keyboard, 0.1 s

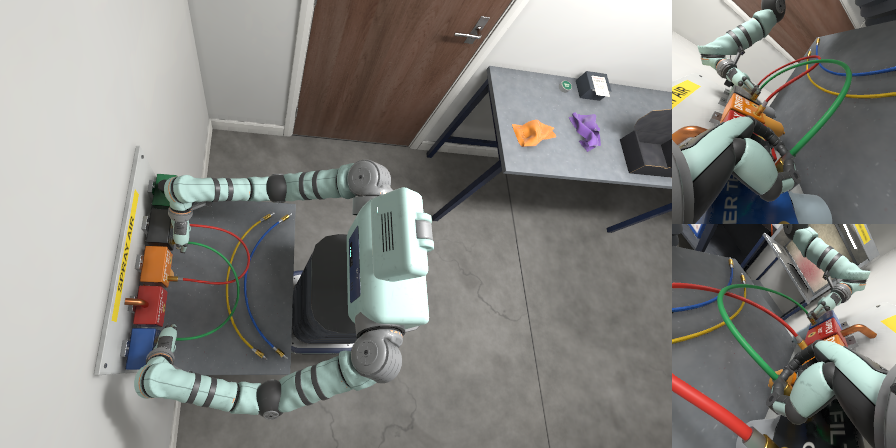R -234 1246 350, -13 99 -5, 0 -5 -100, 0, tips 17 29 91, 16 46 93, 6 38 53. L -234 1247 70, -13 99 5, 1 5 -100, 1, tips 16 -29 91, 16 -46 93, 6 -38 53. Base. Camera 1391, 18 93 33, 98 -19 0

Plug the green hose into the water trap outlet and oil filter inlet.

R> x1 L> x1
